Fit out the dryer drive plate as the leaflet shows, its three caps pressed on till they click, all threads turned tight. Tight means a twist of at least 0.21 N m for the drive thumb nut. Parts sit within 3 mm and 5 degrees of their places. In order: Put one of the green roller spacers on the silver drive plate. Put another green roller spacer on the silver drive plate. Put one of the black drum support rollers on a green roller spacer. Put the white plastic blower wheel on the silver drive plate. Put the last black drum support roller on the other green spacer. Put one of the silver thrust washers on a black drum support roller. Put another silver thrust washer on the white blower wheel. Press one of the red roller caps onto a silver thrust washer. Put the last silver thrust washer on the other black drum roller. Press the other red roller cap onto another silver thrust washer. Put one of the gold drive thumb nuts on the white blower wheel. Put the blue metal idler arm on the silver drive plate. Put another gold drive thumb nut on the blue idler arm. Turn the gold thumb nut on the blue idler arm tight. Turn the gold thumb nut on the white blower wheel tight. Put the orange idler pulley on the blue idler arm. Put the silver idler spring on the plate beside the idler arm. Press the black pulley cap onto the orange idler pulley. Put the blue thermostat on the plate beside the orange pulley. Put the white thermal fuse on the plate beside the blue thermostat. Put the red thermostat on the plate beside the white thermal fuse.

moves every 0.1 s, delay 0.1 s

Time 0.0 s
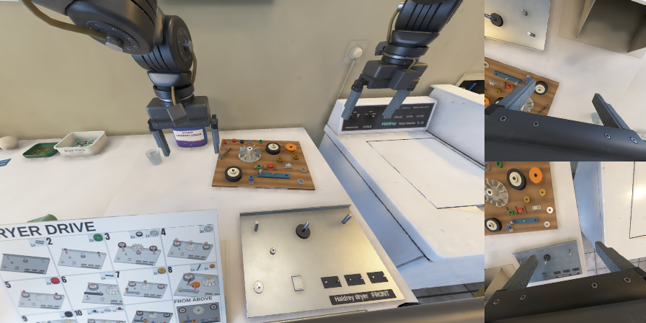C543 R583554354500600500600500509110e606487296 L467565329500600500400500490110e430470276

hold
R500497500 L500497500
R500490500e500491500 L500490500e500491500
R500481500e500482500 L500482500e500482500
R499474499e499475500 L500475499e500476499
R500473499e498475499 L500473499e500476498
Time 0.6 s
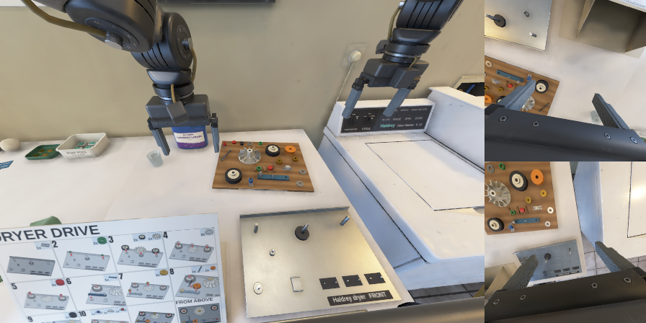C543 R583553354500600500600500509110e606488296 L467565329500600500400500490110e430471275

R500474500e498475499 L500473500e500476498
R500477500e500477500 L499476500e500477500
R500480500e502478501 L499480500e500478502
R500487500e504483501 L500487500e500482504
Re503492501
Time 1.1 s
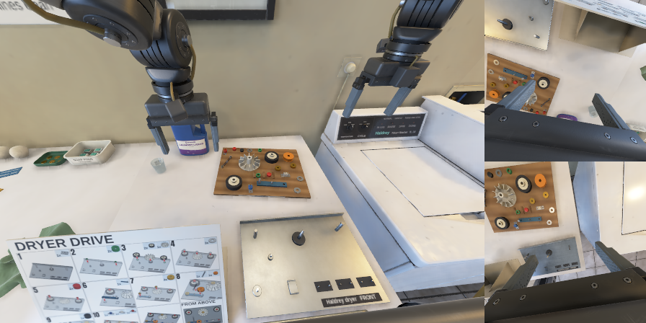C543 R583553354500600500600500509110e605487296 L467564329500600500400500490110e430470275

hold
hold
hold
hold
hold
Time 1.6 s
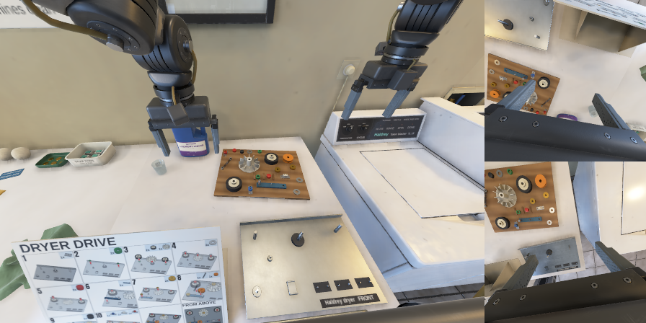C543 R583554354500600500600500509110e606487296 L467565329500600500400500490110e430470276

R501499499
R504498499
R508497498501499500500
R513496497502499499500
R518495495503498499500
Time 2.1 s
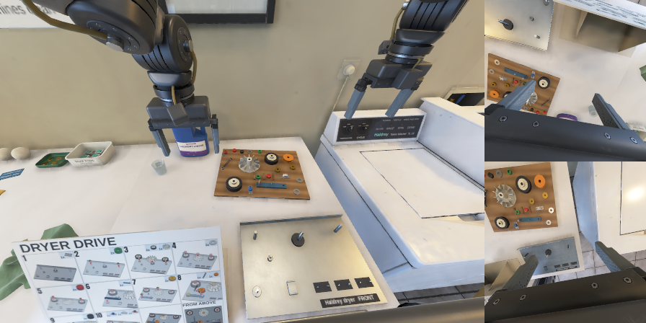C543 R585554353500600501599500510110e607487295 L467565329500600500400500490110e431470276

R524494493504498499500
R528493492504497499500e516497479
R531493490504497499500e516496476
R534493488504496498500e519498473
R536495485505495498500e523501471
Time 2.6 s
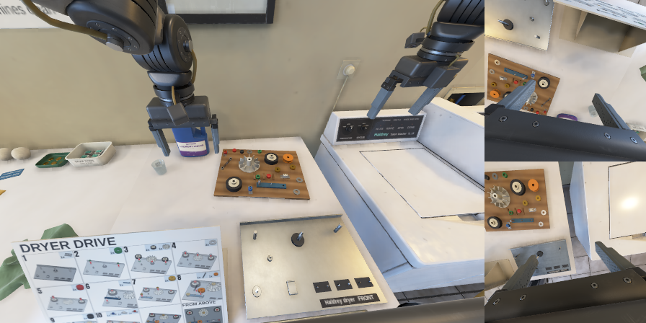C543 R596551350501600507599498514110e614485286 L467565329500600500400500490110e430470276

R539497483505494499500e525504468
R540500481505494499500e527507466
R540504479505493499500e528510465
R539508477505492499500e529514464
R536512477505490500500e529519463
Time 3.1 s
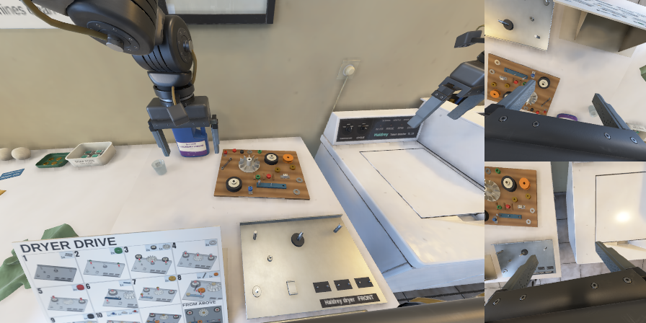C543 R618551341501599517597495525110e627488271 L467565329500600500400500490110e430470276

R533516478505489500500e529523464
R529522478505487501500e529528466
R523527480505486501500e528532469
R517531483506484502500e527537472
R511534487506484502500e525541477
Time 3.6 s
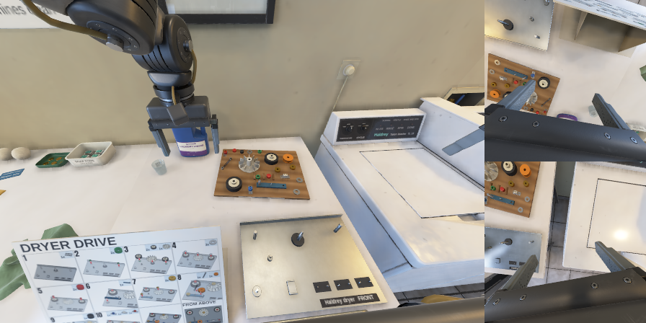C543 R632561330495596526589493545110e642501253 L467565329500600500400500490110e430470276

R505538491506484504500e523544483
R500542496505485505500e521547489
R496544501504487507500
R492546505503489510500
R489547509502491511500e512550510
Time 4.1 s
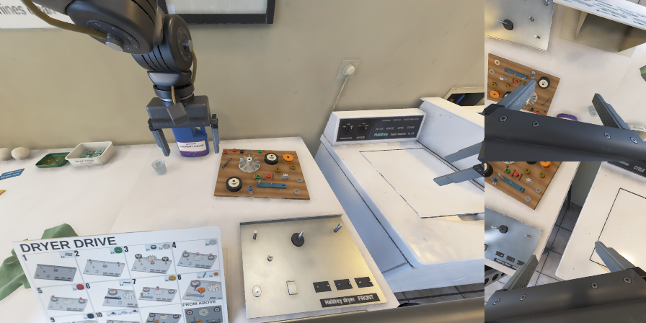C543 R634579328480593531577495564110e653523246 L467565329500600500400500490110e430470276

R484547513501492512500e509550516
R479546517500492511500e506547523
R474543520499491510500e503541529
R469540522499489509500
R466537523499488507500e495530536
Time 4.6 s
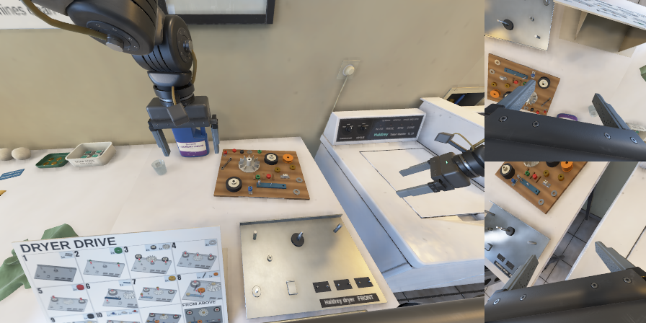C543 R623604336456586527564509577110e657547254 L467565329500600500400500490110e430470276

R464532523500487505500e492523539 L499500500e500499501
R463526525501486502500e490517542
R465521525501485500500e487509544
R467518523501485498500e485501542
R471513522501486496500e484494541
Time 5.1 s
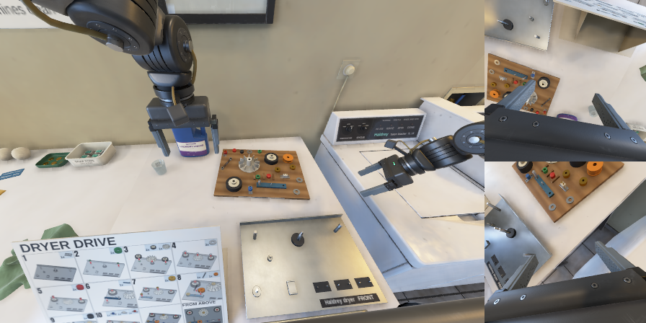C543 R606618348446583515543512590110e653558274 L467565329500600500400500490110e430470276

R476509521502486494500e483492539
R482506519502486492500e482488537
R489504516502487490500e483483532
R496501513502488489500e484478526
R502499510502488488500e485477522
